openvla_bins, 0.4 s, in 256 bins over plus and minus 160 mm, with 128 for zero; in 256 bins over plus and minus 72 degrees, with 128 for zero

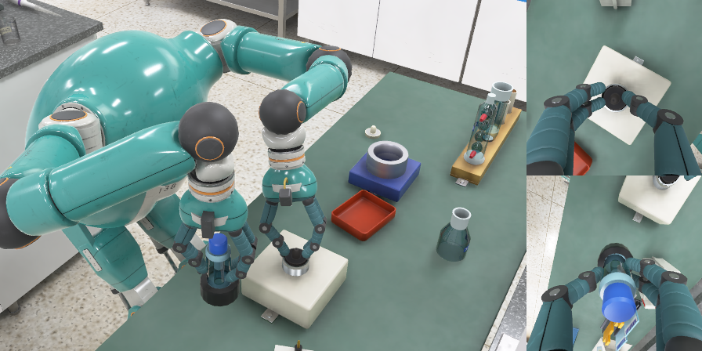R -67 131 849, -1 78 63, 99 8 -9, 26, tips 0 -21 145, 12 22 147, -12 22 146. L 55 122 1002, 10 95 30, -98 5 19, 22, tips 0 19 146, 12 -20 147, -12 -20 147. Camera 1675, 0 -78 -62

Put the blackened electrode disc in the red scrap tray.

128 128 128 128 128 128 24 128 128 128 128 128 128 128 128 128 128 131 130 128 128 128 11 128 122 128 128 132 128 128 132 128
